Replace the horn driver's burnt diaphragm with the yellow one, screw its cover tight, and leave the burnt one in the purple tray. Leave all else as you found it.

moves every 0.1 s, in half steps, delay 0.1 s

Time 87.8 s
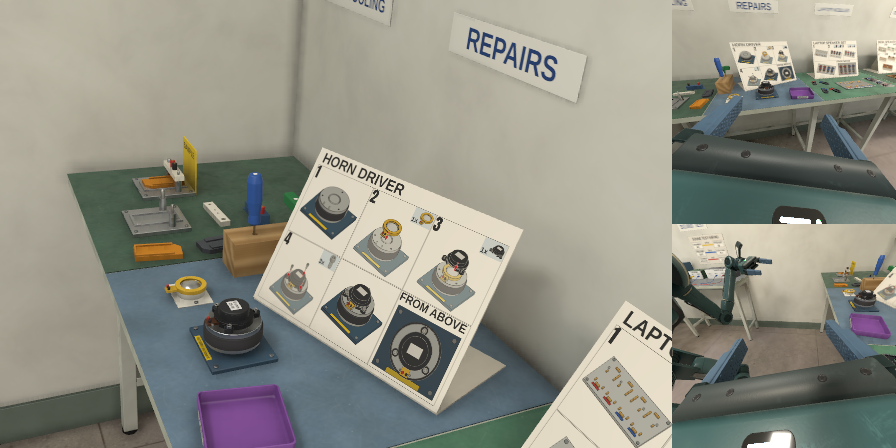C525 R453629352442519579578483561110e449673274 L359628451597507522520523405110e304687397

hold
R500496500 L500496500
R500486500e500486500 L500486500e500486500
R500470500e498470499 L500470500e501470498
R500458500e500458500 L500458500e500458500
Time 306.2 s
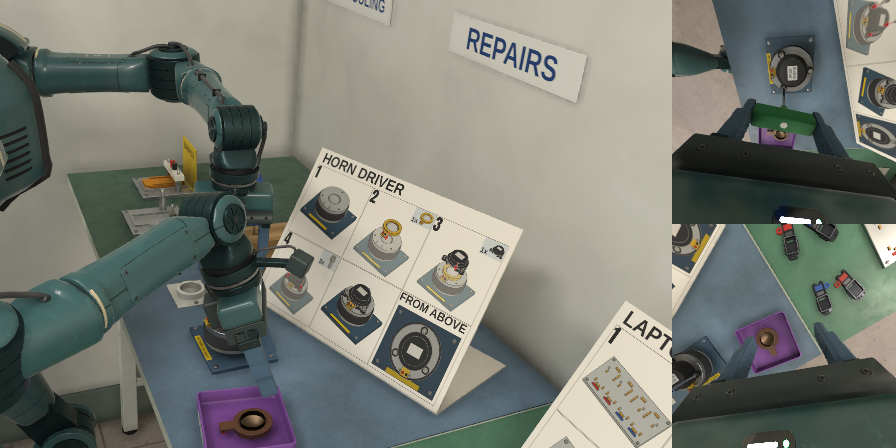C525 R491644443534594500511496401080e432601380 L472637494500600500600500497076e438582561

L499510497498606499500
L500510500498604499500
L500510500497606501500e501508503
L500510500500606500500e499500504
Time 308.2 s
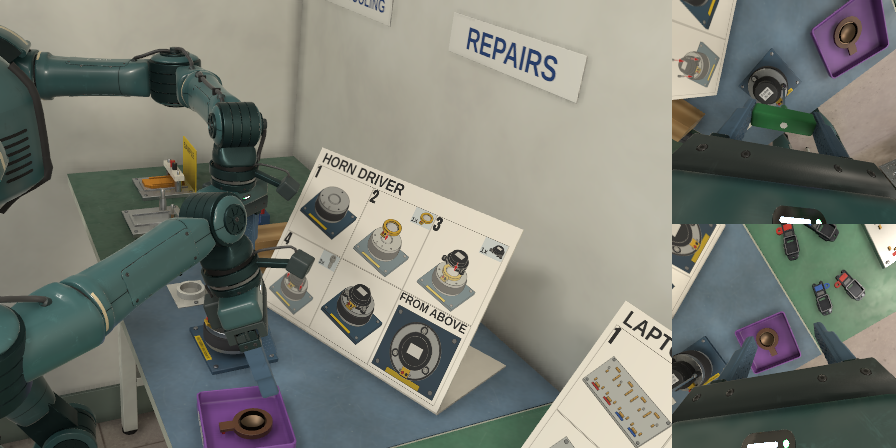C525 R491644443534594500511496401080e432601380 L472636495500600500467499406076e438583562

L501500498500392500500e501496498
L500500500500392500500
L500498500500392500500
L501500498500390500500e497490501
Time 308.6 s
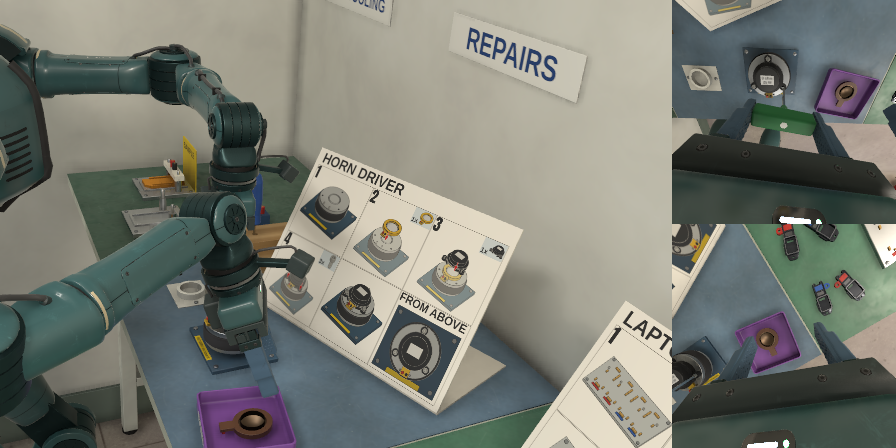C525 R491644443534594500511496401080e431600380 L472636494500600500535500406076e438583562

L503500499500390500500
L502500501499392502500
L500498500499392502500
L500500500500392500500e501494498
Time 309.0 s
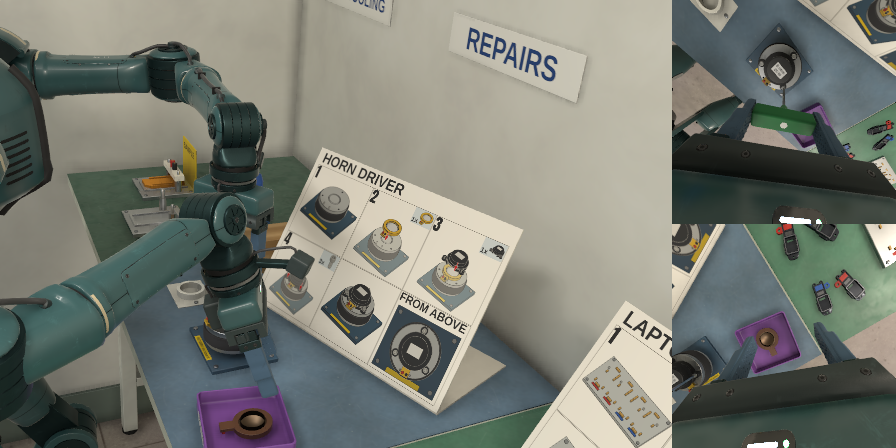C525 R491644443534594500511496401080e432602380 L472636494500600499592499461076e438582562

L500500500502392501500
L502500501500392500500
L502500501500392500500e497490501
L502500501500390500500
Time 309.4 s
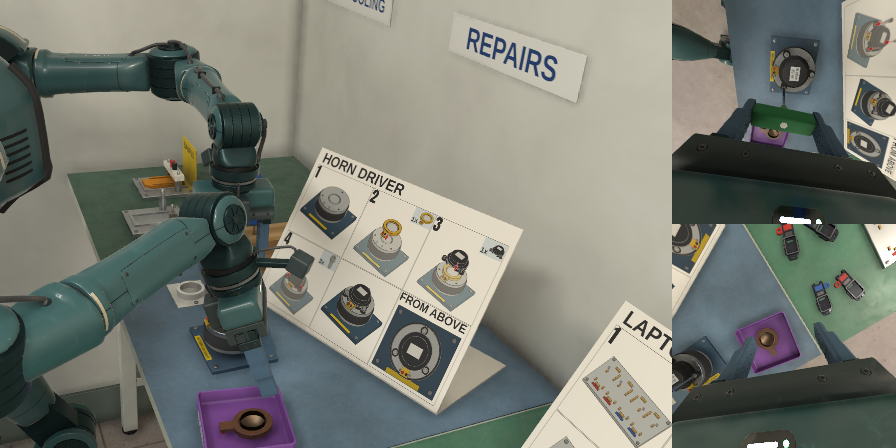C525 R491644443534594500511496401080e432601380 L472636494501600500588499548076e438580562

L499500502499390502500
L499498502499392502500
L499498502500392500500e501490498
L500500500500392500500
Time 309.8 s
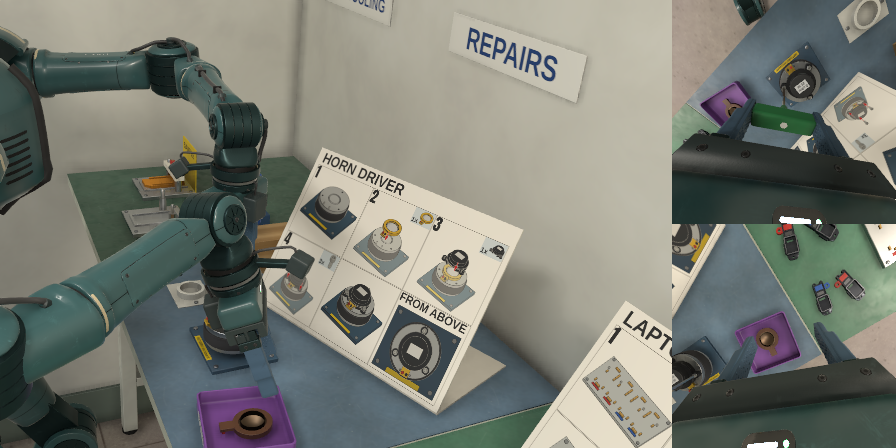C525 R491644443534594500511496401080e432601380 L473636495500600500526500597076e438579561

L500500500500392500500e498486499
L499502502500392500500
L499498502500390500500
L498498499500390500500
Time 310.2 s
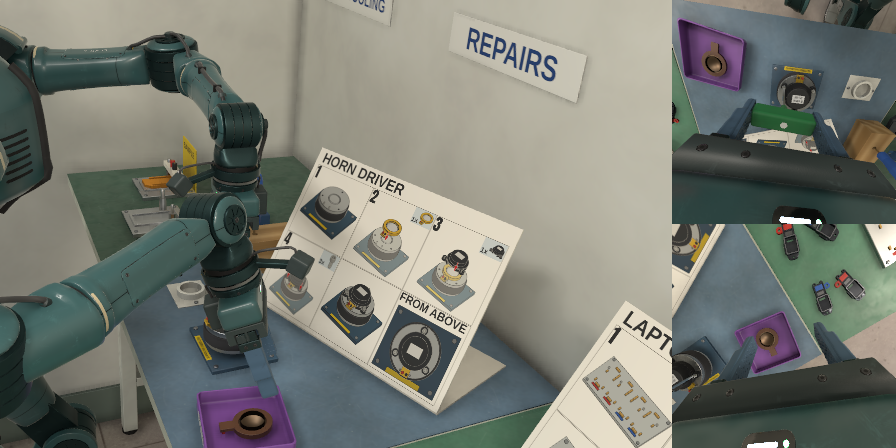C525 R491644443534594500511496401080e432601380 L472636495500600500448500586076e438577562

L498500499500398500500e499488497
L500502500500438500500
L500504500500478500500
L500506500
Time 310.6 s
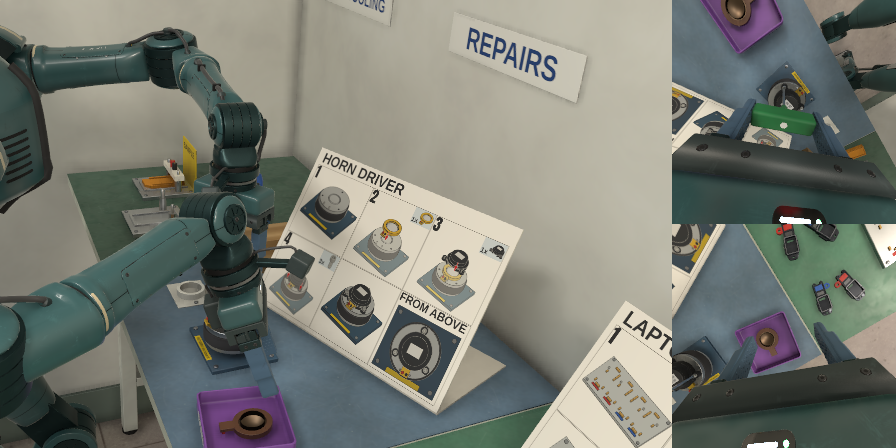C525 R491644443534594500511496401080e432601380 L472636495500600500410500543076e437576561

L500506500
L500506500
L500502500500500500500
hold
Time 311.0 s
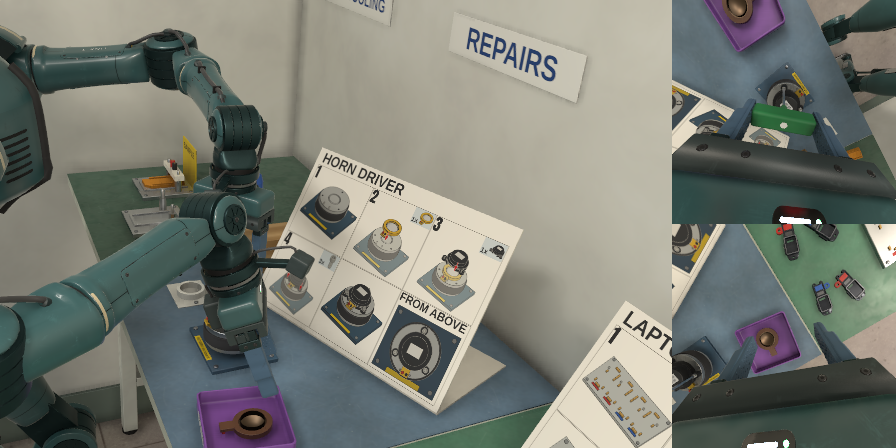C525 R491644443534594500511496401080e432601380 L472637495500600501409500542076e438576561

hold
L500506500500506500500
L500510500500518500500
L500510500500554500500
L502510501500588500500
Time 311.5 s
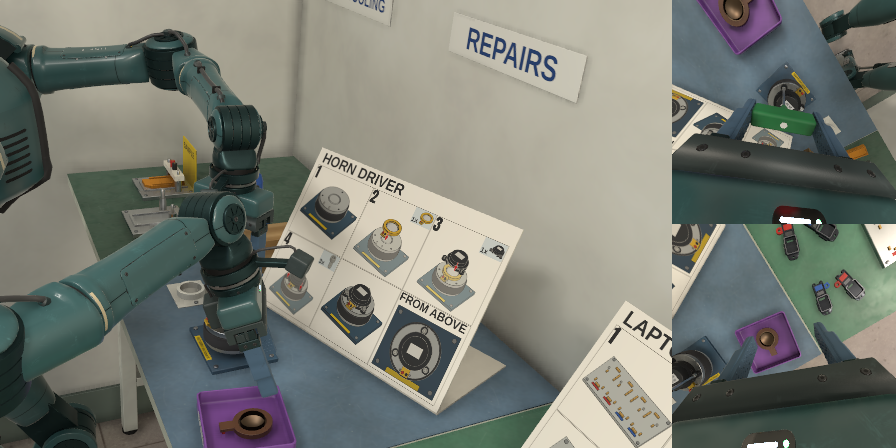C525 R491644443534594500511496401080e432601380 L472637495500600501419500558076e438577561

L502510501500606500500e502512501
L502510501500608500500e502512501
L503510499500608500500e500508500
L503510499500610500500e500508500
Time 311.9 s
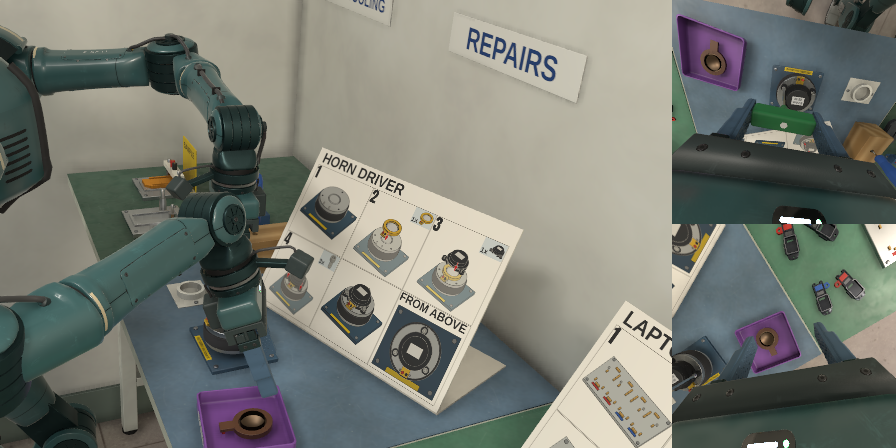C525 R491644443534594500511496401080e432601380 L472637495500600500483500599076e438579561

L503510499500610500500e503514499
L501510498500610500500e501514503
L501510498498608499500e501510503
L501510498498608499500e501512504
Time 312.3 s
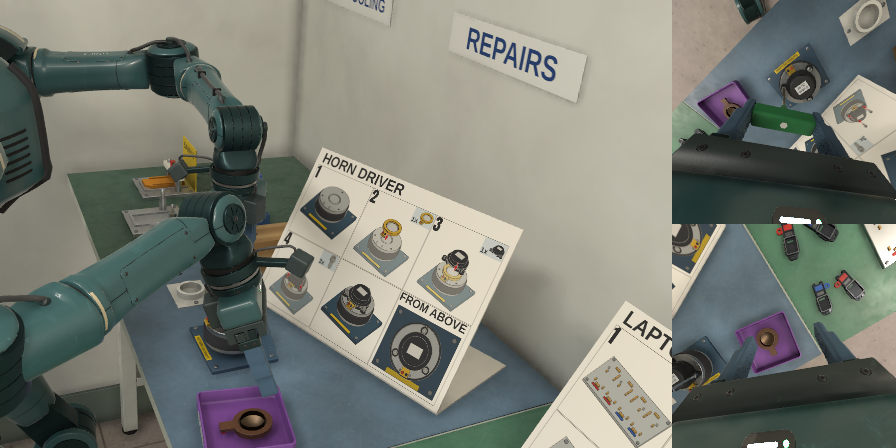C525 R491644443534594500511496401080e432601380 L472637495500600500559499581076e438580561

L501510498498608499500e501510503
L501510498498610499500e502512501
L501510498498610499500e502512501
L501510498498608499500e502512501
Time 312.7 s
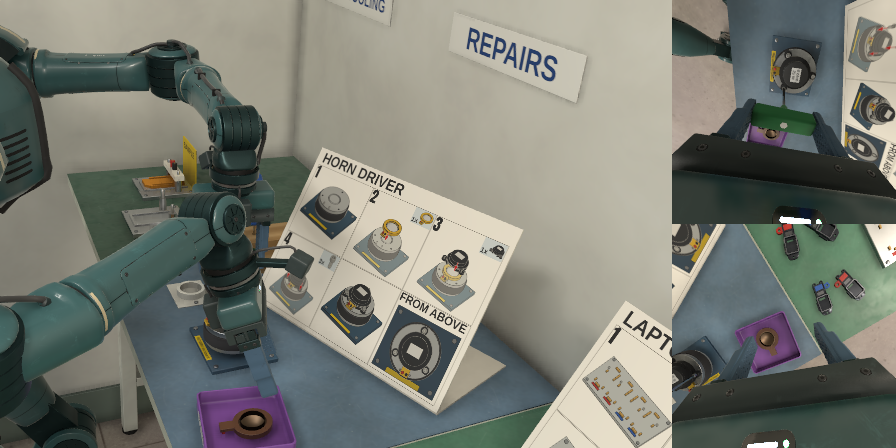C525 R491644443534594500511496401080e432601380 L472637494500600500599500515076e438581561

L499510497498608499500e502510501
L499510497498610499500e502510501
L498510499498610499500e502510501
L498510499498608499500e501512504
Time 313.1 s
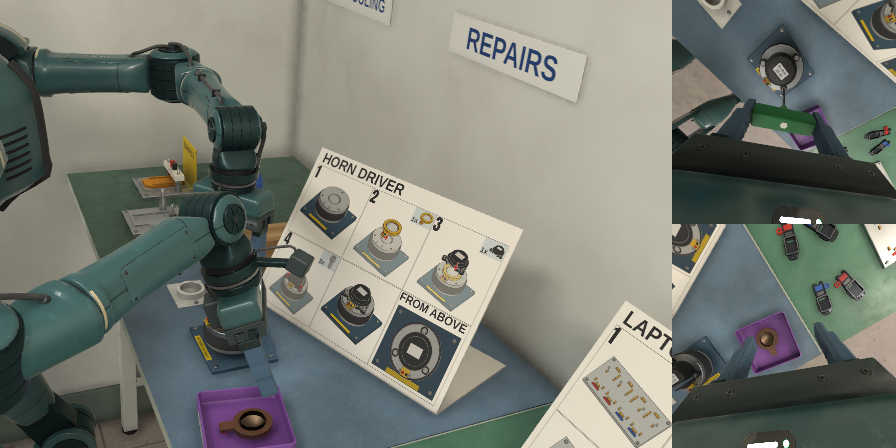C525 R491644443534594500511496401080e431601380 L472637494500600500580500440076e438582562

L500510500498610499500e501512503
L500510500499610502500e499508502
L500510500500608500500e499504502
L498510499500608500500
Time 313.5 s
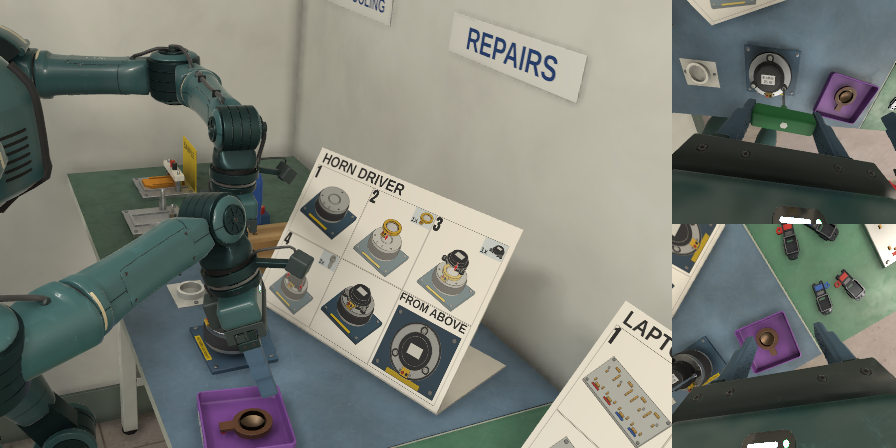C525 R491644443534594500511496401080e431601380 L472637495500600500523500403076e438583562

L500510500498610499500
L500510500497610501500
L500510500500610500500e499504504
L500508500500602500500
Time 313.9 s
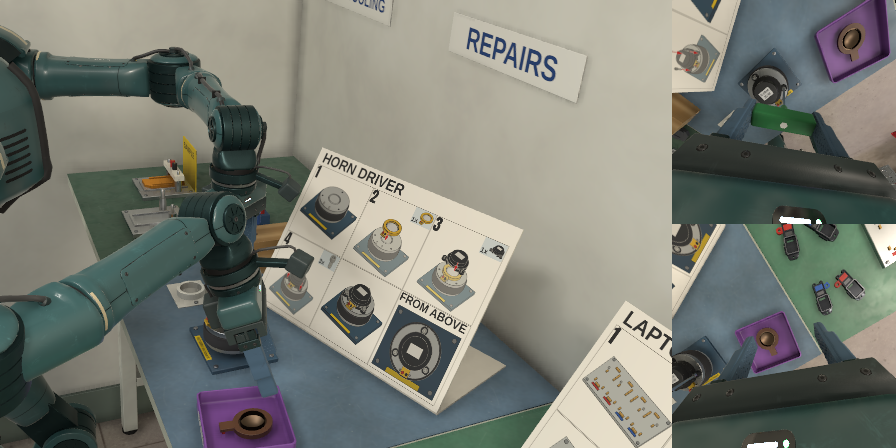C525 R491644443534594500511496401080e432601380 L472637495500600500438500422076e438584562

L500504500500564500500
L500498500499526502500
L500496500
L500494500500494500500
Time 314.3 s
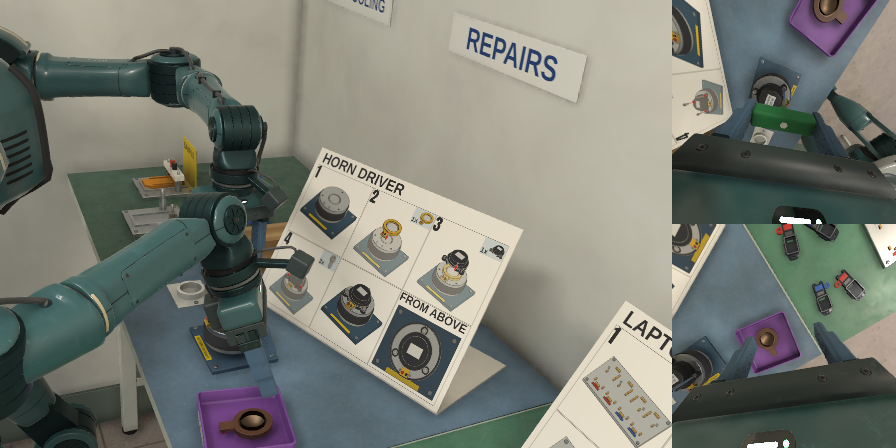C525 R491644443534594500511496401080e432601380 L472637495499600500418499443076e438584562

L498494499500456500500
L498496499500414500500
L500500500500394500500e499492502
L501500498500392500500
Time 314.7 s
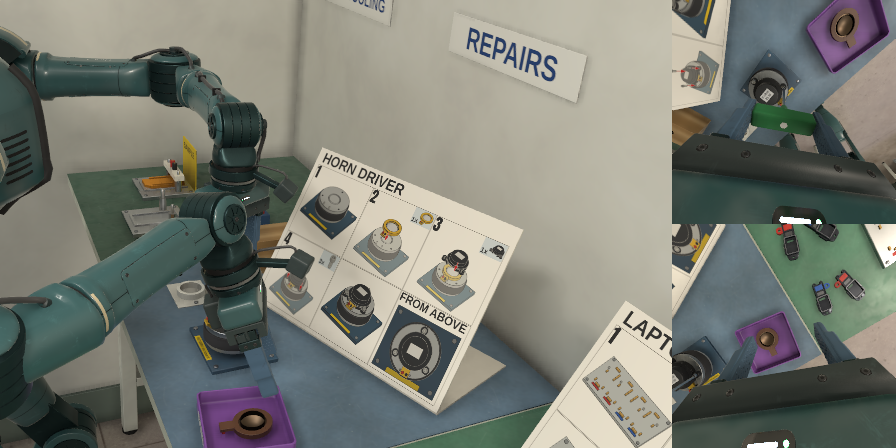C525 R491644443534594500511496401080e432601380 L472636495500600500458500409076e438583562

L501500498500392500500
L501500498500392500500e501498496
L500500500502392501500
L500500500500392500500e501494498
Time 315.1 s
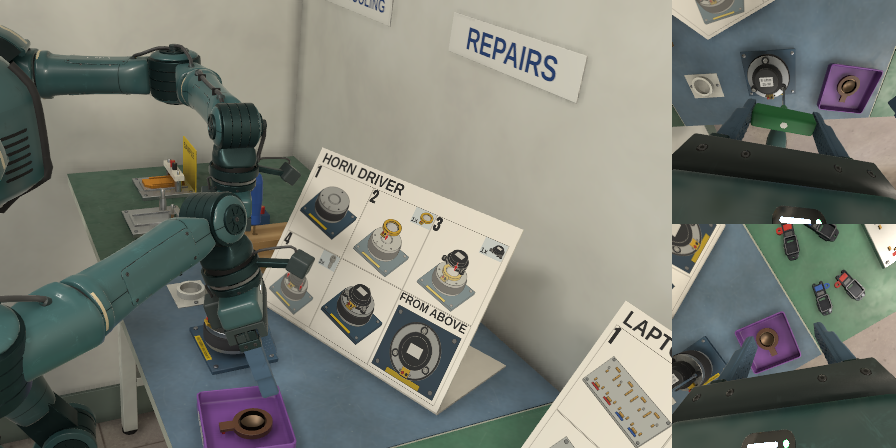C525 R491644443534594500511496401080e432601380 L472636494500600500536500407076e438583562

L501500498499392502500
L501498498499392502500e499488497
L500500500500392500500
L502500501500392500500
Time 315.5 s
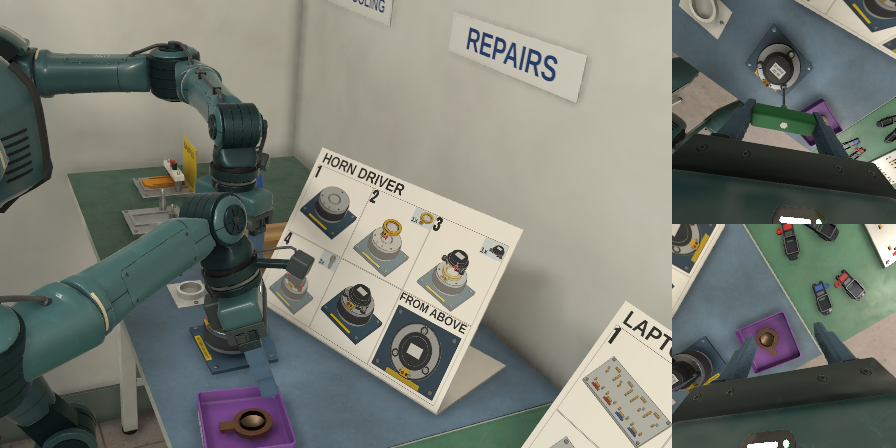C525 R491644443534594500511496401080e432601380 L472636494500600500592500461076e438581562

L502500501500390500500
L500500500501390503500e499492497
L500500500501392503500
L502498501500392500500
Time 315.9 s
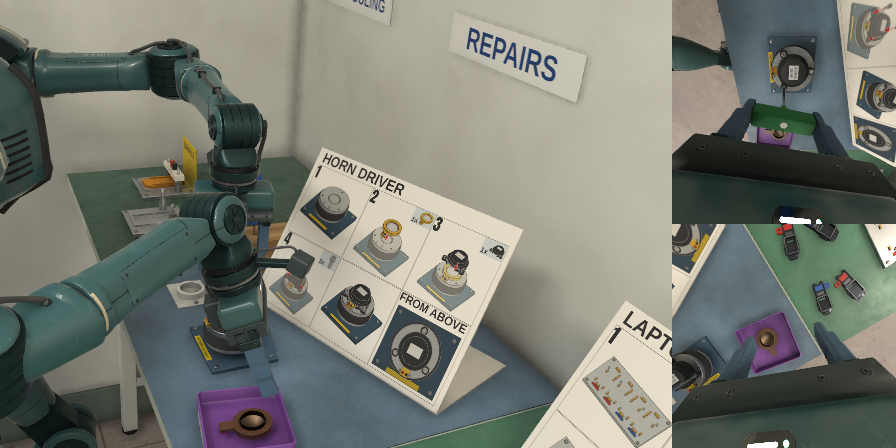C525 R491644443534594500511496401080e432601380 L472636494500600500592500540076e438580561

L501500503500392500500e499494502
L501500503500392500500
L500500500500390500500e497486501
L500498500500390500500
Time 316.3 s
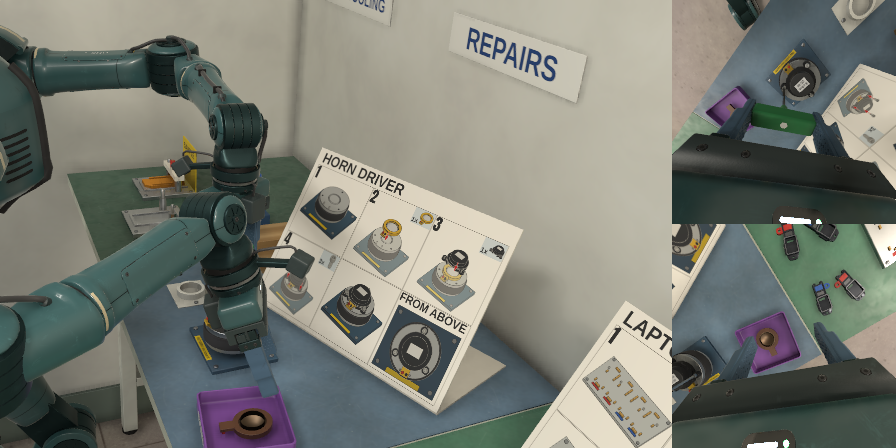C525 R491644443534594500511496401080e432601380 L472636495500600500545500589076e438579561

L499498502500392500500
L499500502500392500500
L499500502500392500500e497488501
L498500499500392500500
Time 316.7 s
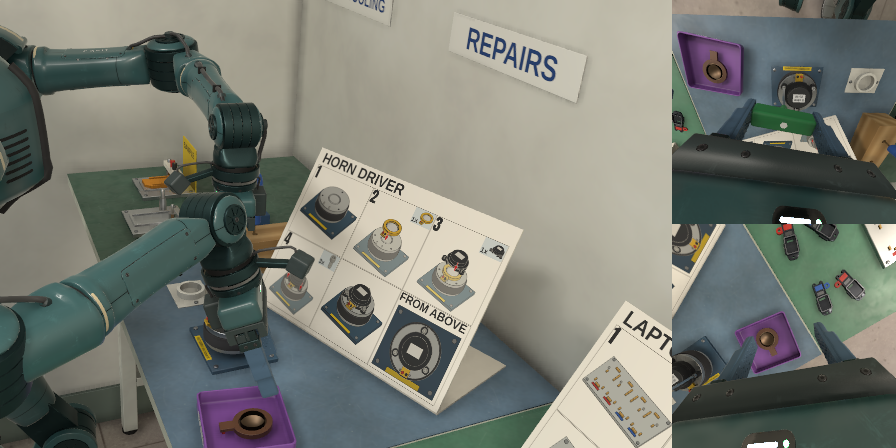C525 R491644443534594500511496401080e432601380 L472636495500600500457500590076e437577561

L498500499500392500500
L498500499499398502500e499490497
L499500502499436502500
L500502500500476500500
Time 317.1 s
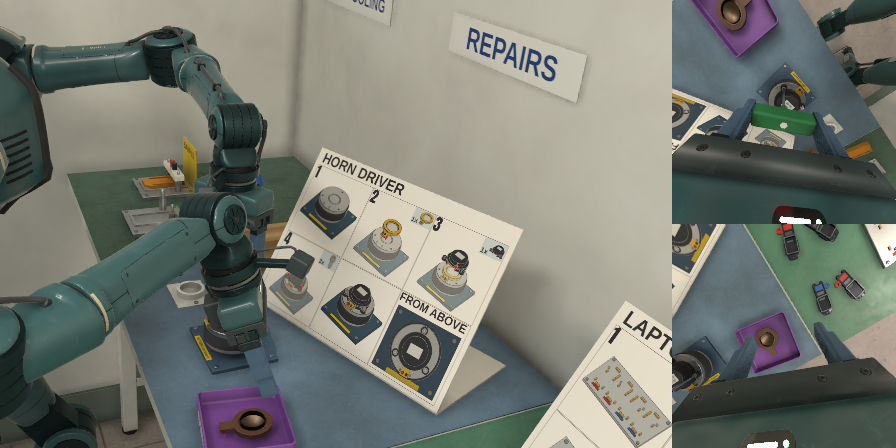C525 R491644443534594500511496401080e432601380 L472636495500600500410500544076e437575561

L500506500
L500508500
hold
hold
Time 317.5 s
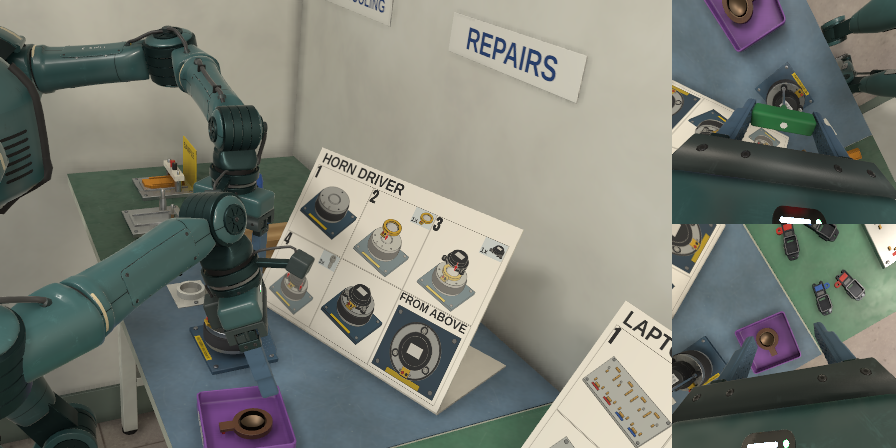C525 R491644443534594500511496401080e432601380 L472637495500600500409500542076e437575561

L500506500500506500500
L500510500500520500500
L500510500500554500500
L502510501500588500500
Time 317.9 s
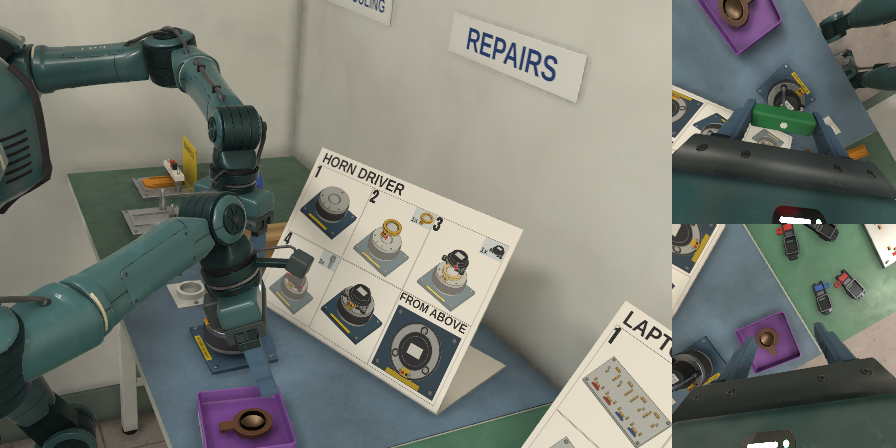C525 R491644443534594500511496401080e432601380 L472637495500600500414500552076e437575561

L502510501500606500500e501510503
L502510501500608500500
L503510499500610500500
L503510499500608500500
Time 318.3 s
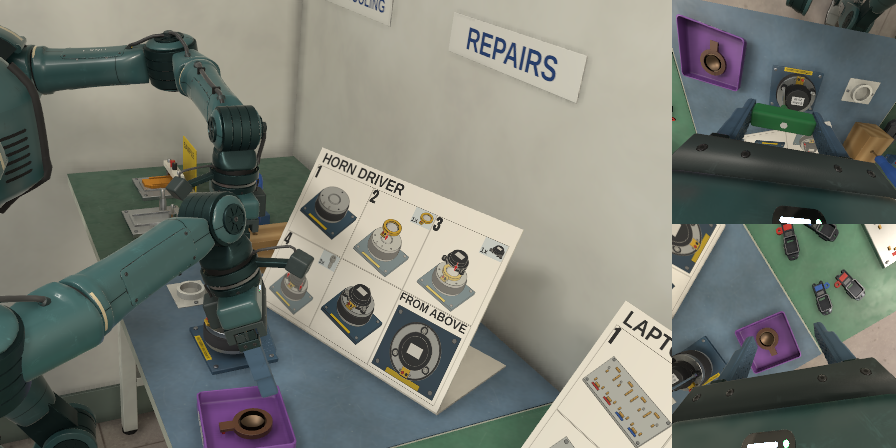C525 R491644443534594500511496401080e432601380 L472637495500600500483500599076e438578561

L503510499500608500500e500508500
L501510498498610499500e501510503
L501510498498610499500e501510504
L501510498498610499500e501510504
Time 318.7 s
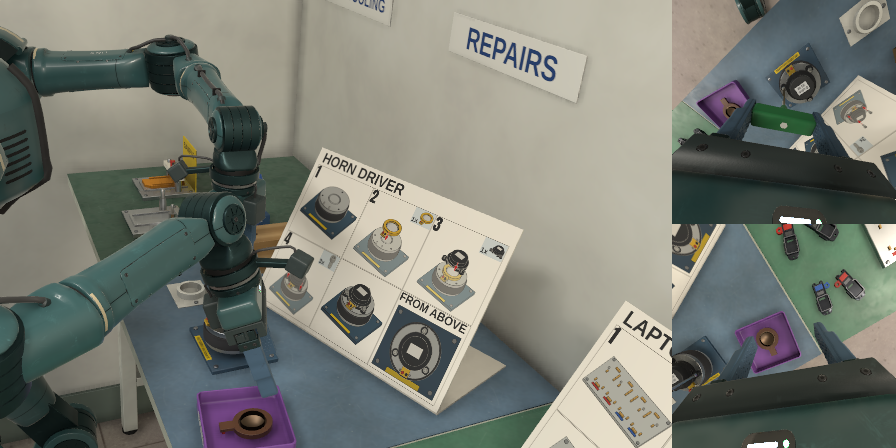C525 R491644443534594500511496401080e432601380 L472637495500600500558499581076e438579561

L501510498498608499500e501510504
L501510498498610499500
L499510497498610499500
L499510497500608500500
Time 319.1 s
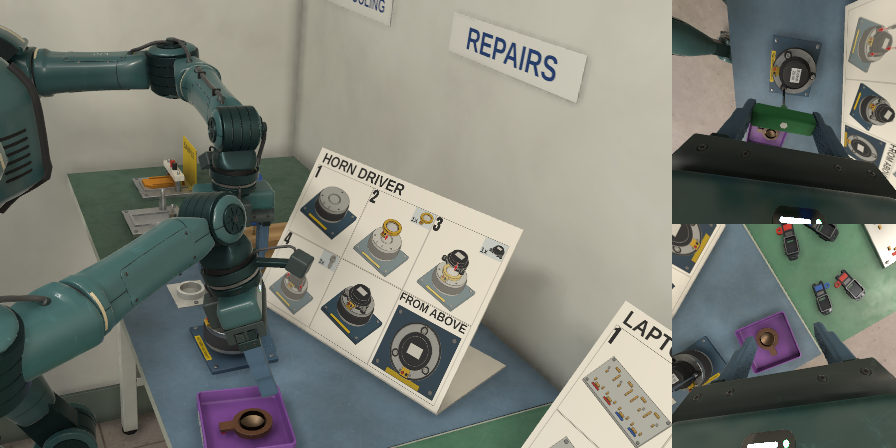C525 R491644443534594500511496401080e432601380 L472637495501600500599499515076e438581562

L499510497500610500500e499508502
L499510497498610499500e502508501
L498510499497608501500e501508504
L498510499497608501500
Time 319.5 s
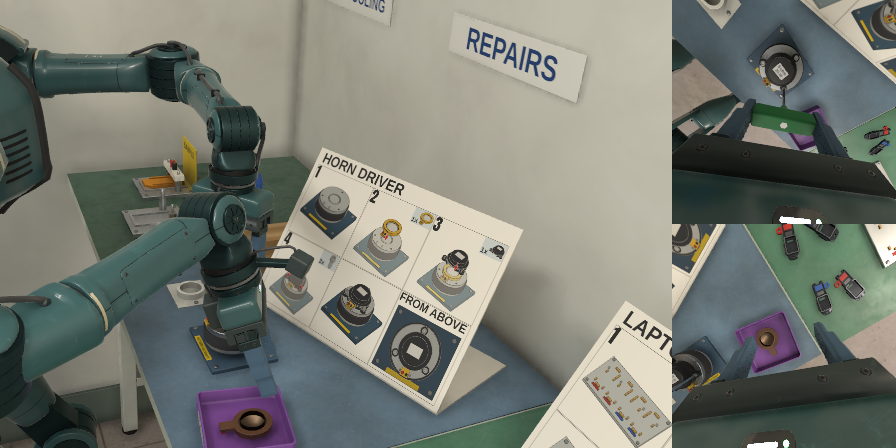C525 R491644443534594500511496401080e432601380 L472637494501600500580500440076e438581562

L498510499499610502500
L498510499500610500500
L498510499499610502500e499506504
L497510501499610502500e499502504
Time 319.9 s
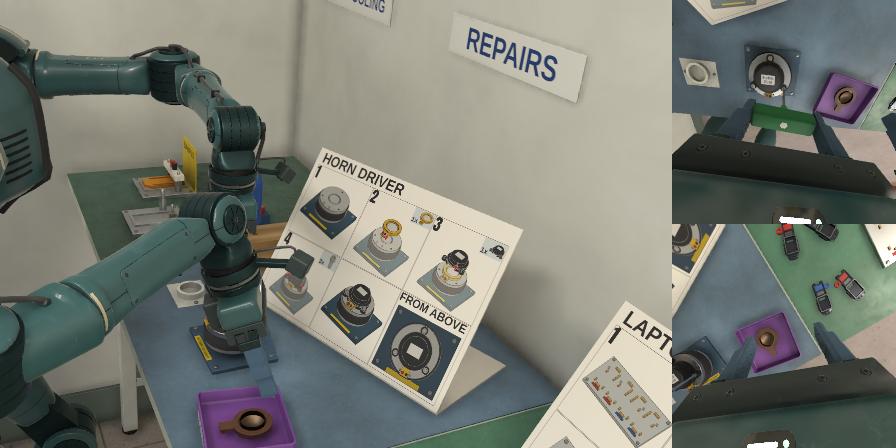C525 R491644443534594500511496401080e432601380 L472637494500600500513500401076e438583562

L498510499499610502500
L499510502499608502500
L499510502499610502500
L499508502500602500500e501508503
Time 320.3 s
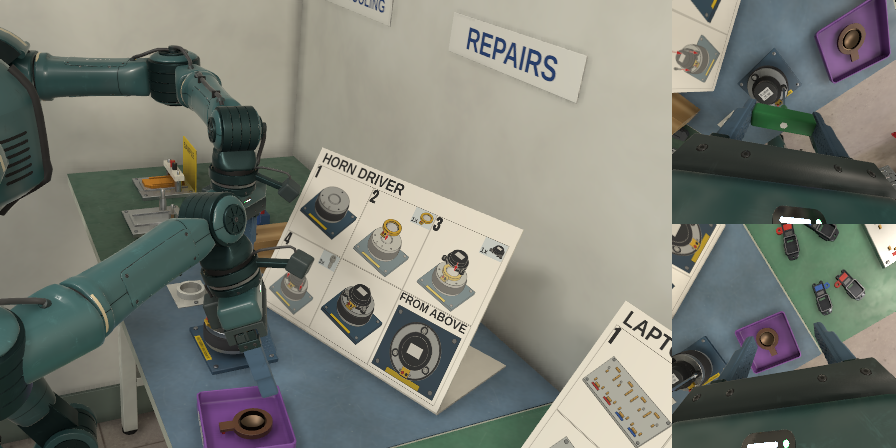C525 R491644443534594500511496401080e432602380 L472637495500600500438500422076e438584562

L499504502500564500500e499496502
L500498500499526502500
L500496500
L498494499500494500500
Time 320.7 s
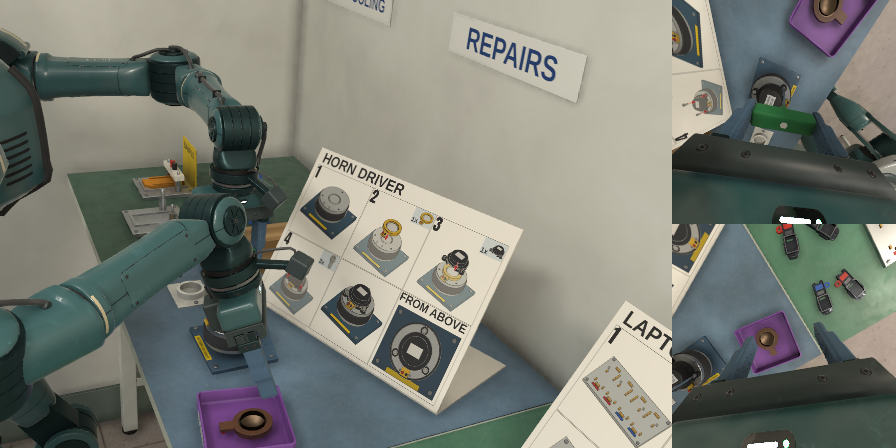C525 R491644443534594500511496401080e432602380 L472637495499600500418499443076e438583562

L498494499500454500500
L498496499500414500500
L501500498501396503500
L501500498502392501500e499492497
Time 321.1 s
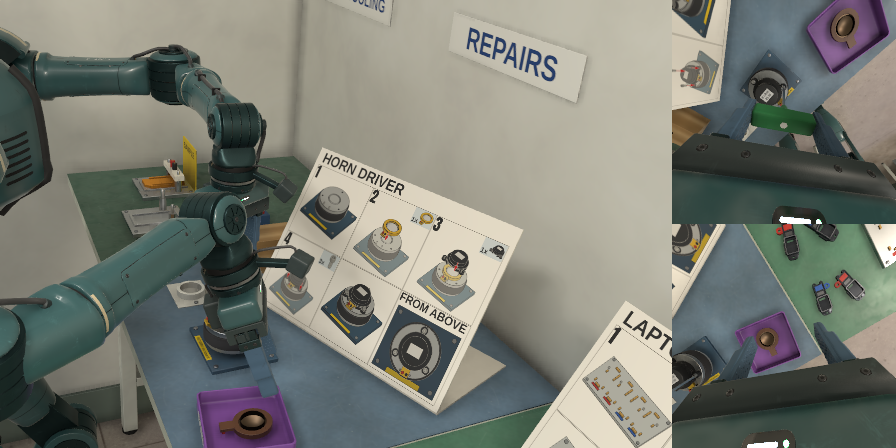C525 R491644443534594500511496401080e432602380 L472636495499600500458500409076e438583562

L501500498500392500500
L500498500500392500500
L500500500500392500500e499492502
L501500498500390500500
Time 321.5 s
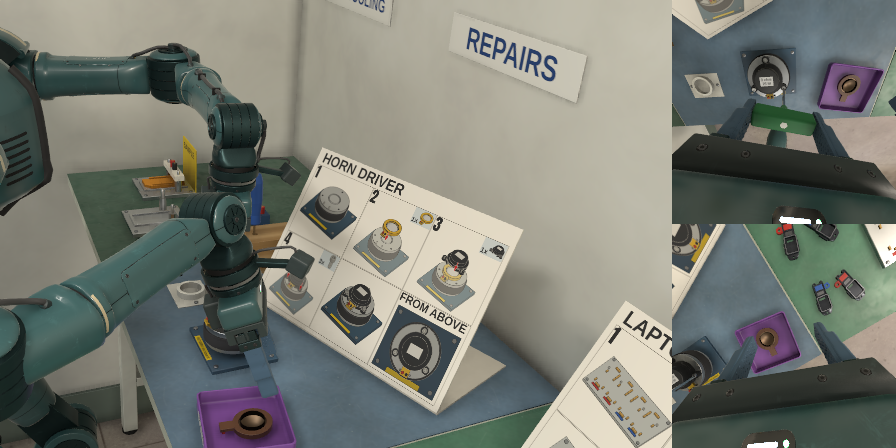C525 R491644443534594500511496401080e432602380 L472636494500600499526500403076e438583562

L501500498500392500500
L500500500499392502500
L502500501499392502500e501494498
L502500501502392501500
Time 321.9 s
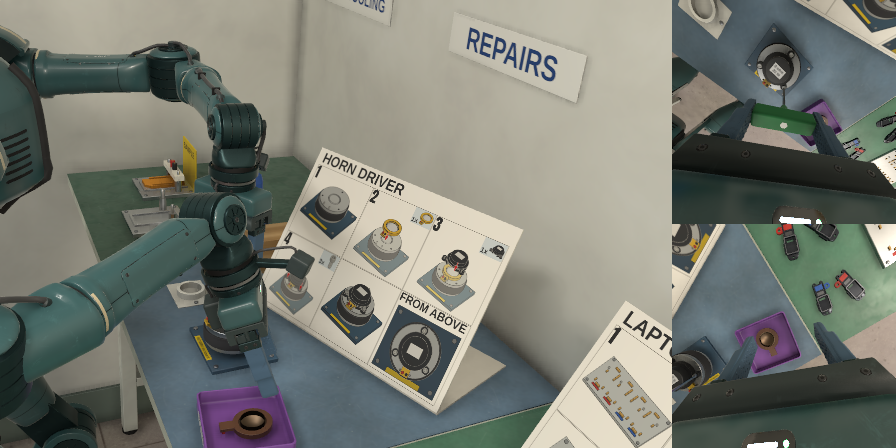C525 R491644443534594500511496401080e432601380 L472636494500600499592500461076e438581562

L500498500502392501500e499488496
L500500500500390500500
L502500501500390500500
L502500501500392500500e498490499
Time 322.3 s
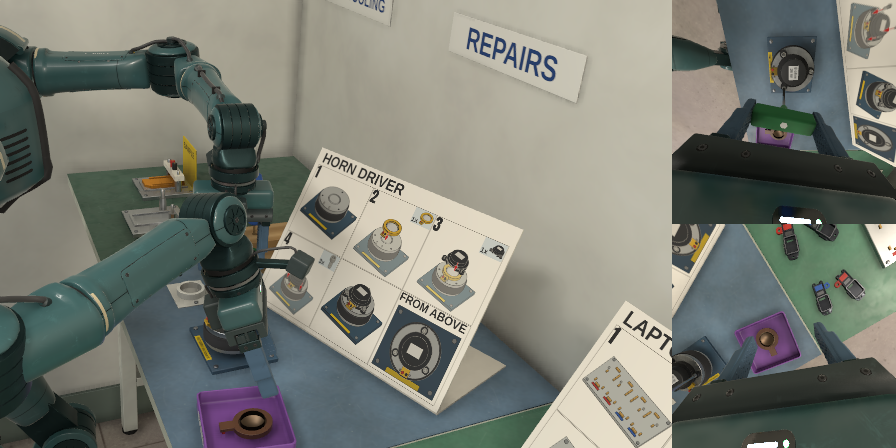C525 R491644443534594500511496401080e432601380 L472636494501600500592500540076e438580562

L500500500500392500500
L499498502500392500500
L499500502499390502500e497488501
L501500503499390502500
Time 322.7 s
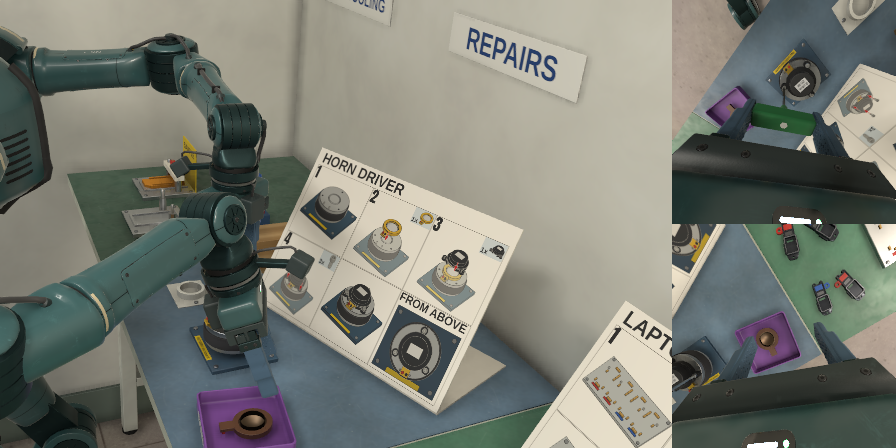C525 R491644443534594500511496401080e432601380 L472636495500600500535500594076e438577561

L500498500500392500500
L500500500500392500500
L499500502500392500500e497486501
L499500502500392500500
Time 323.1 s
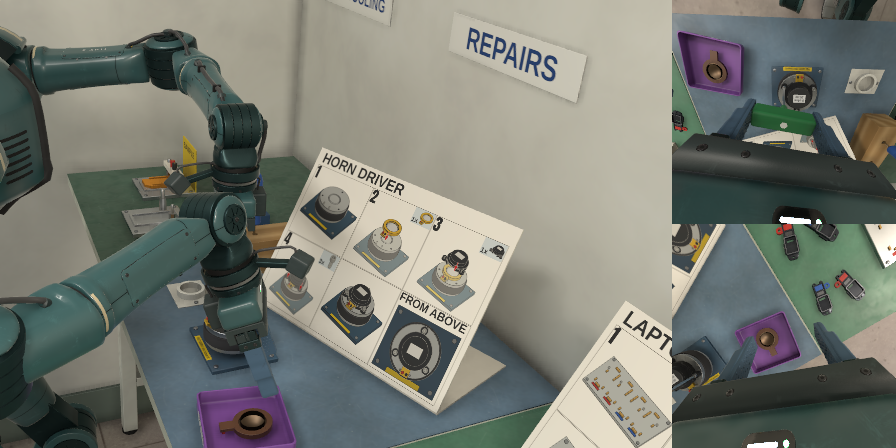C525 R491644443534594500511496401080e432601380 L472636495500600500457500590076e437575561

L498498499500392500500
L498500499499398502500
L500502500500436500500
L500504500500476500500
